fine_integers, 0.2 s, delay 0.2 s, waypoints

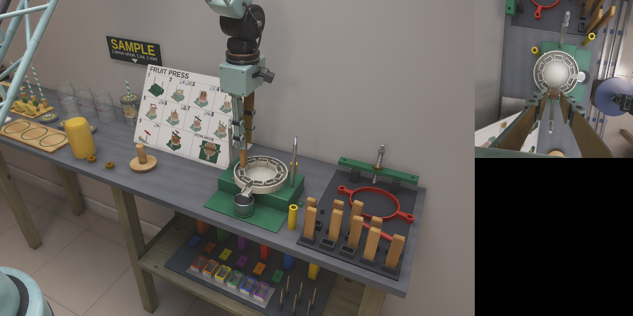R 770 -139 175, 0 0 -100, -100 -1 0, 34. Camera -55 -586 737, 72 41 -56, 48 -88 -2
77023,-13945,17493,-22246,22132,-35,3374

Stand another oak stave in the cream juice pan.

76881,-14211,19144,-22267,22151,48,3368
